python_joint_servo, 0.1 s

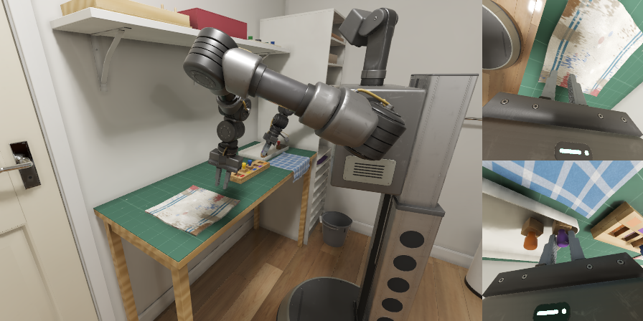R joints 100 76 -116 109 -48 -6 94, 500 -465 829, 39 19 -90, -43 90 0, 23. L joints 116 14 -124 117 -57 -1 98, 498 130 891, 20 0 -98, 98 0 20, 22. Torso joints 662. Base. Camera 158 826 1263, 33 -88 -34, -94 -35 0
right.servo_j([1.737, 1.329, -2.022, 1.906, -0.831, -0.101, 1.645])
right.gripper.move(0.023)
left.servo_j([2.021, 0.249, -2.157, 2.040, -0.995, -0.011, 1.717])
left.gripper.move(0.022)
torso.move(0.662)
base.move(0.000, 0.000, 0.000)

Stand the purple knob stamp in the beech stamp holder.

right.servo_j([1.737, 1.327, -2.021, 1.906, -0.833, -0.100, 1.646])
right.gripper.move(0.000)
